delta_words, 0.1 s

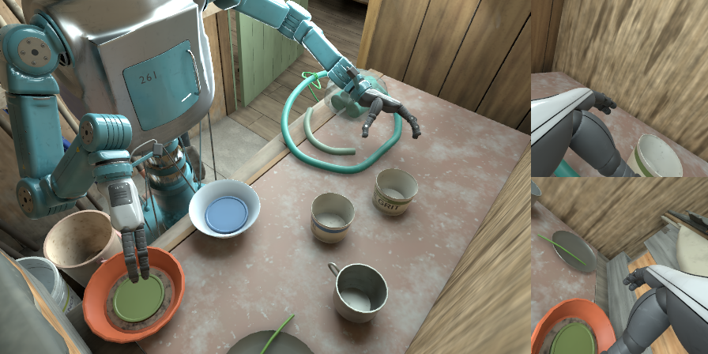R -240 580 328, -4 96 -27, 38 -24 -90, 96, tips 15 -23 117, 21 116 117, 4 117 119. L 327 616 685, 3 42 -91, -100 0 -3, 96, tips 15 21 118, 21 -115 119, 4 -115 120. Camera 1546, 0 75 66, 100 0 0

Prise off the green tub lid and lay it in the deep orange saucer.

done
